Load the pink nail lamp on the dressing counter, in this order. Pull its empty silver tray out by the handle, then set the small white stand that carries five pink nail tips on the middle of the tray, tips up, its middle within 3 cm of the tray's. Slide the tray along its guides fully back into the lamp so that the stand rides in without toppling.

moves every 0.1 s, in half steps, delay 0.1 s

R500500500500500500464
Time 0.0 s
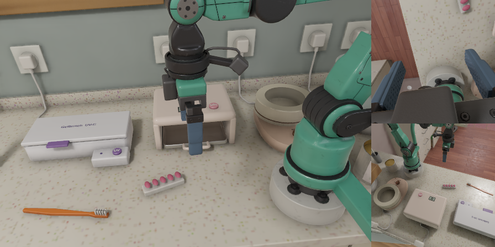C535 R498562339500600500485500599075

R498508504500498500500
R493518510500496500500
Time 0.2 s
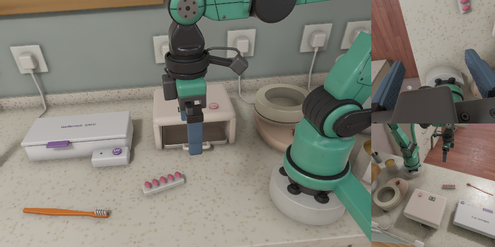C535 R498562339500600500485500599075

R485536517500494500500
R478554526500490500500
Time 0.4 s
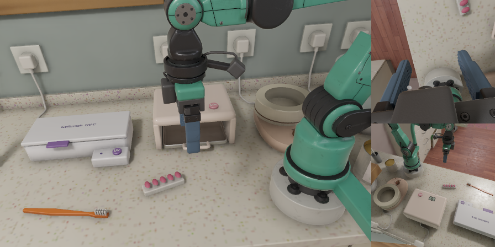C535 R497565340500600500483500599048

R471570534500488500500
R469578538500486500500
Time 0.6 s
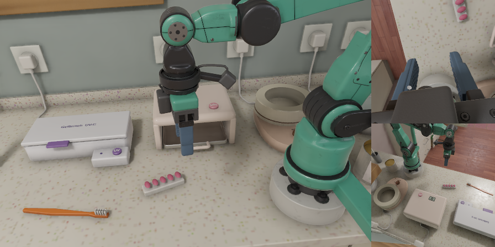C535 R495571343500600500479500598039

R467582540500486500500
R467582542502484500500
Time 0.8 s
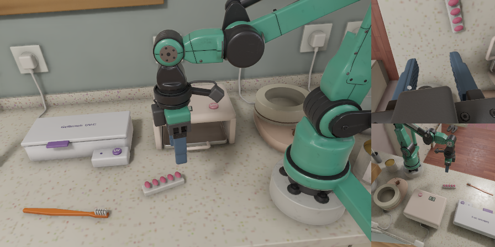C535 R491580347500600500474501597039

R469578540502486500500
R471572536500486500500
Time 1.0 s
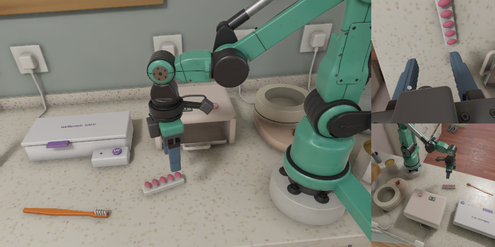C535 R488589352500600500468500595039

R476558528500490502500
R482542521500492502500
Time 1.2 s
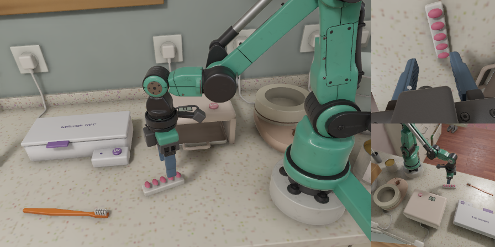C535 R484597356500600500463500593039

R491522511
hold
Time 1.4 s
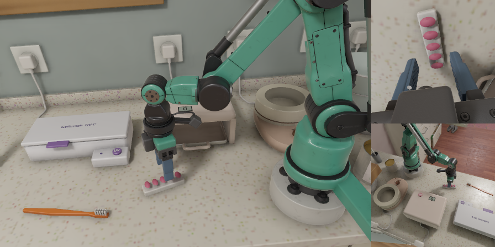C535 R483600357500600500462500592039

hold
R500502498
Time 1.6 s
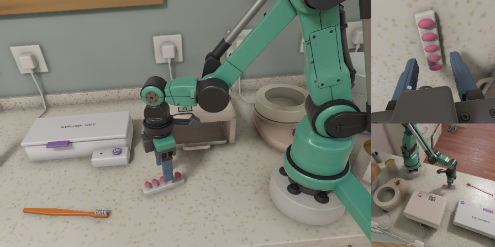C535 R483600357500600500462500592039

R496514498
R492526495
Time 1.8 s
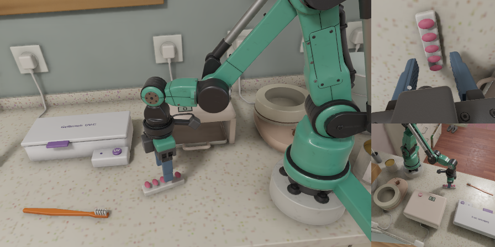C535 R483601357500600500462500592039

R492536495
R494542496500500500495
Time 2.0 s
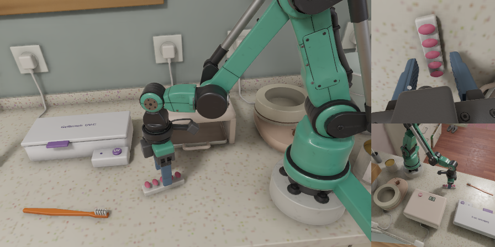C535 R482604357500600500462500592039

R498534498
R500520500500500500495
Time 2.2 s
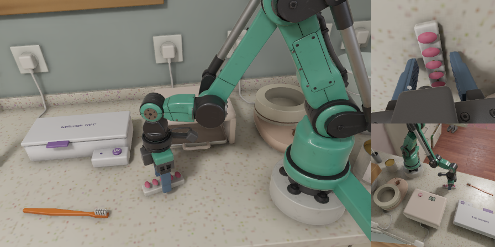C535 R481609356500600500462500592039

hold
R500502500500500500495
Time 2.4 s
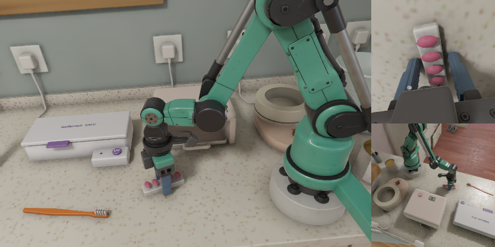C535 R482610356500600500462500592034

R500500500500500500495
R500500500500500500495
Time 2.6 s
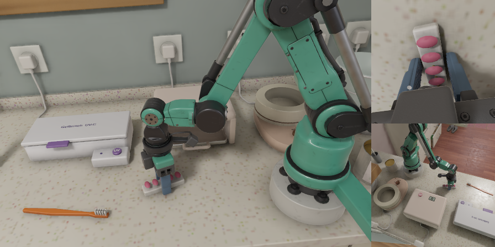C535 R482610356500600500462500592029

R500500500500500500495
R500500500500500500495
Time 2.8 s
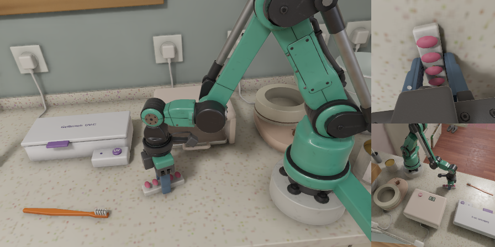C535 R482610356500600500462500592025

R500500500500500500495
hold
R500500500500500500495
R498498498500500500504
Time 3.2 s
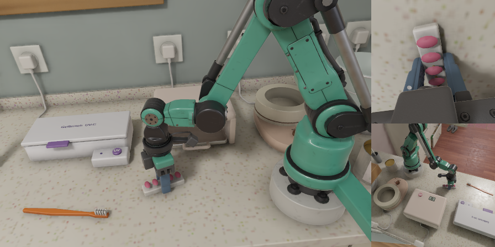C535 R482610356500600500462500592024

R496488494
R495480486
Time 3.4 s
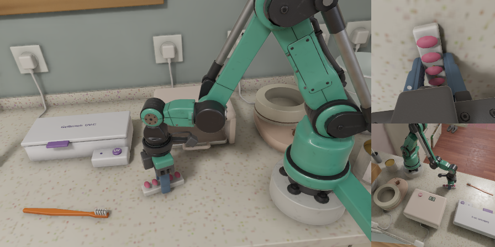C535 R481610356500600500462500592023

R488486469
R483498457
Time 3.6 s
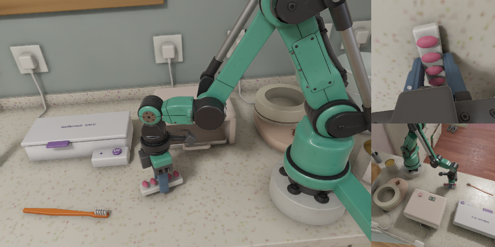C535 R481608354500600500462500592023

R487512465
R495518482500500500514
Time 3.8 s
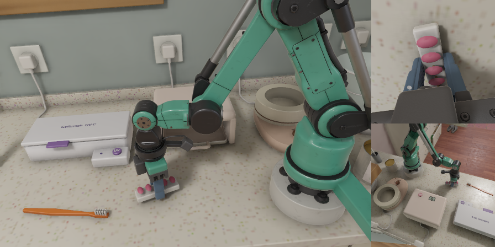C535 R479608349500600500462500592023

R498514494
hold
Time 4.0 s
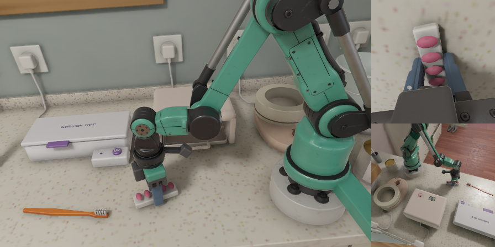C535 R478610348500600500462500592023

hold
hold
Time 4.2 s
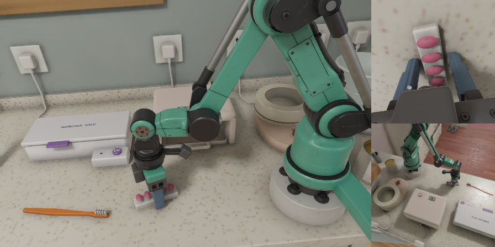C535 R478610348500600500462500592037

hold
R500486500
R502472502
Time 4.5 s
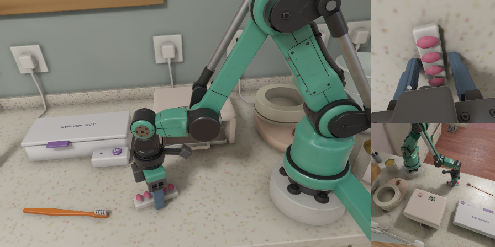C535 R478609348500600500462500592037

R509458515504504500500
R520454532508510499486
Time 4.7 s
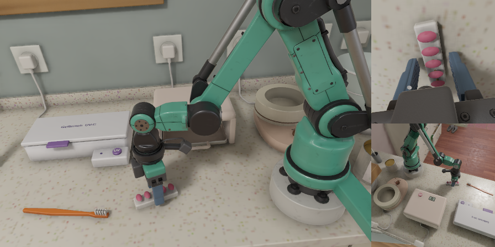C535 R479606349500600500462499593037

R534466553514516499500
R547480572520522497500
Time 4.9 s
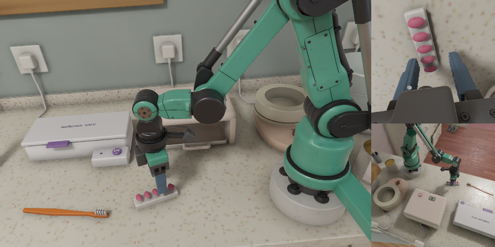C535 R481601353500600504466496594037

R552490580522524496500
R554492582522524496500
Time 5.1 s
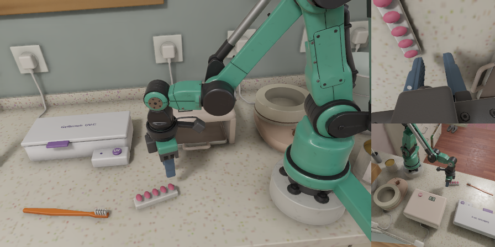C535 R487600361502599512474489596023

R552492578522524496500
R547492568520522495500
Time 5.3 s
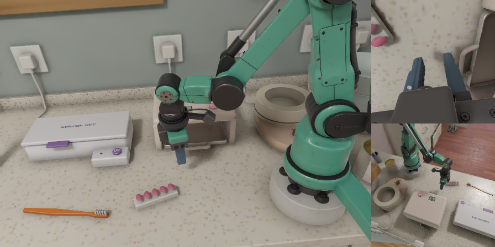C535 R494599371506598521485480597023

R534494551514516495500
R524496534510510497500
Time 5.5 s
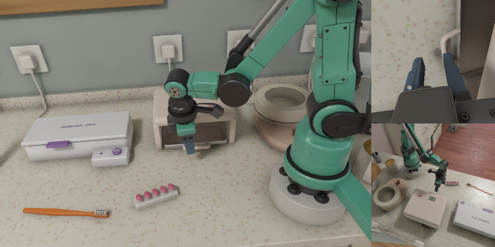C535 R497598376508596525490476596023

R511498517506506498500
hold
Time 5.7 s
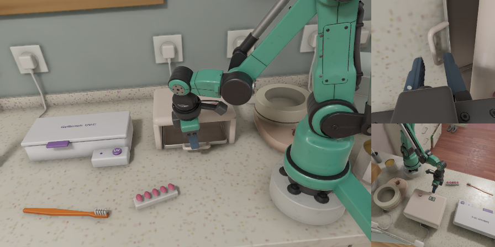C535 R499598379510595528493472596023

hold
R500500500
R500502500
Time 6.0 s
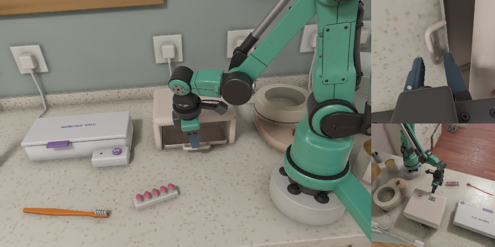C535 R499598379510595528493472596023

R502512502
R502524504500500498500
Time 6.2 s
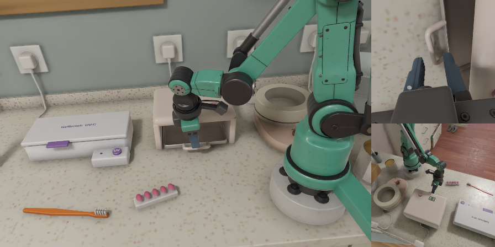C535 R499598379510595528493472596023

R504534506
R505540508500500498476
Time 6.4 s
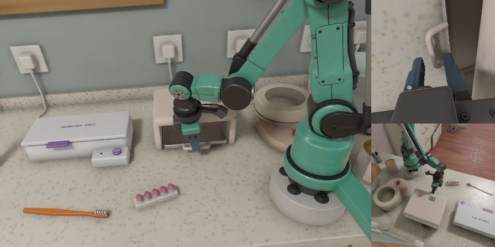C535 R500601380511595529493472596023

R503534508
R502520504
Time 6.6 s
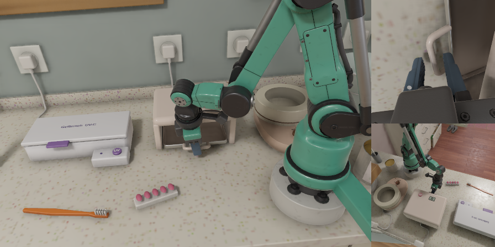C535 R500606381511595529493472596023

R502508502
hold
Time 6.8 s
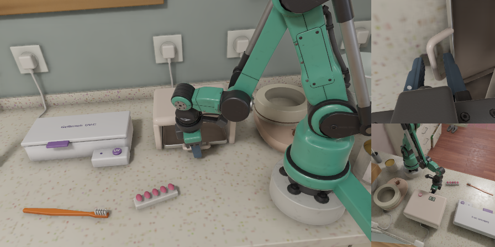C535 R500607381511595529493472596020

hold
R500500500
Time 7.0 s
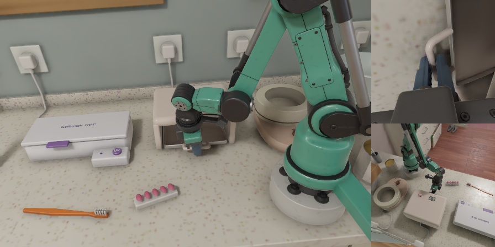C535 R500607381511595529492472596007

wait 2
R501504488
R502506472
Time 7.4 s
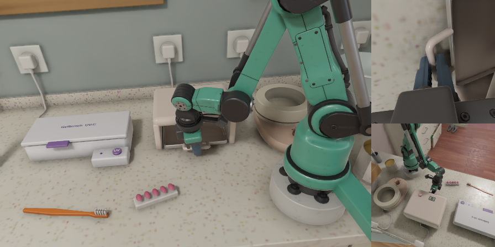C535 R500607381511595529492472596007

R504506452
R505506436
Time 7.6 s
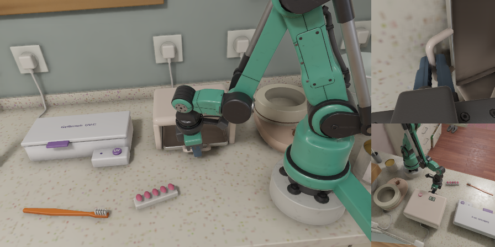C535 R501607377511595529492472596007

R505506428
R506506422
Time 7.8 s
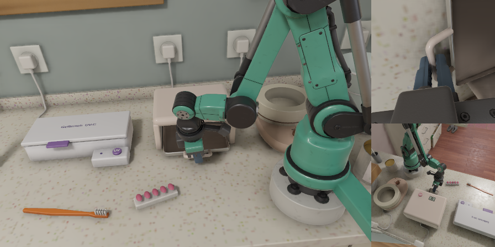C535 R501607373511595529492471596007

R506504422
R505504428
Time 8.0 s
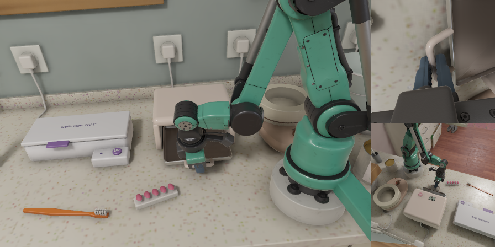C535 R502608365512595530492471595007

R504502446
R503502460498500500511
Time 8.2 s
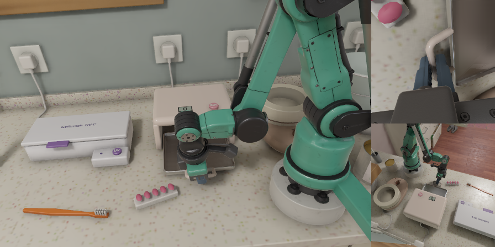C535 R502608356512595529492471595006

R502502478
hold
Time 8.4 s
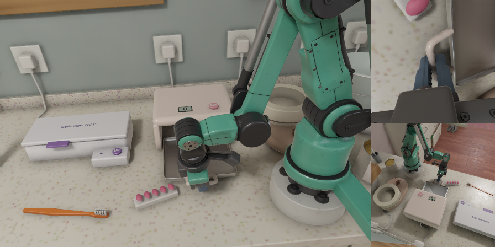C535 R503608353512595529492472596006

hold
hold
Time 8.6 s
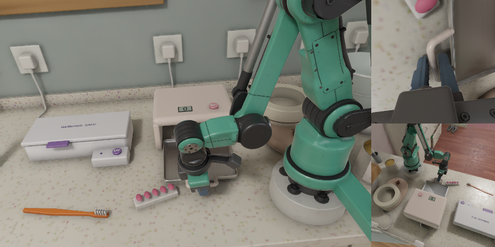C535 R503608352512595529492472596017

hold
R500486498
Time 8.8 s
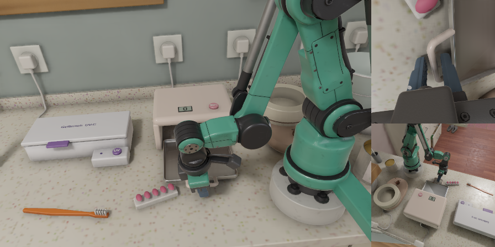C535 R503608352512595529492472596017

R498472496498500500522
R488460493496496502500
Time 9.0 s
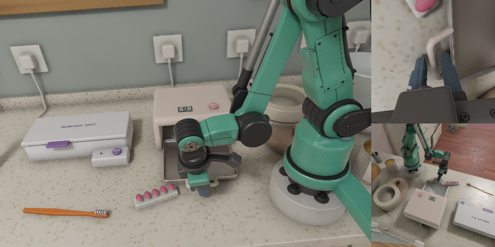C535 R503606351512595529492472596028

R477458492492490503500
R460472493486484505500
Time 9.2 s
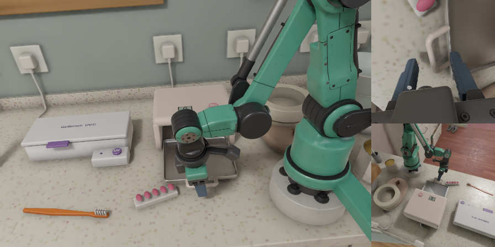C535 R500600350510596526489475596039

R446494494479478507500
R440504496477474506500
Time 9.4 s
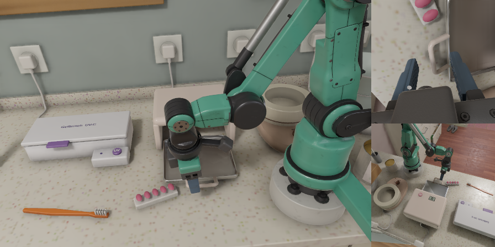C535 R496599350507597521484480597039

R440504496477474506500
R444502496480478505500
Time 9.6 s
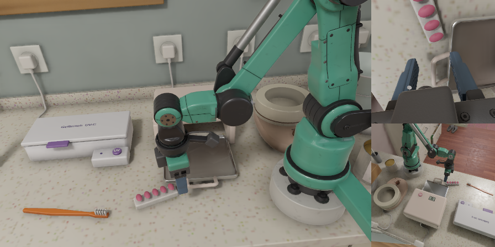C535 R490600349503599513475488596039

R452502495482482503500
R464502495486486503500
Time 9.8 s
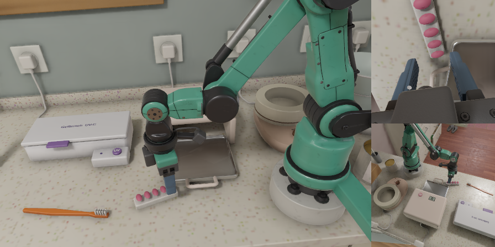C535 R484600349501600506468494595039

R474502498490490501500
hold
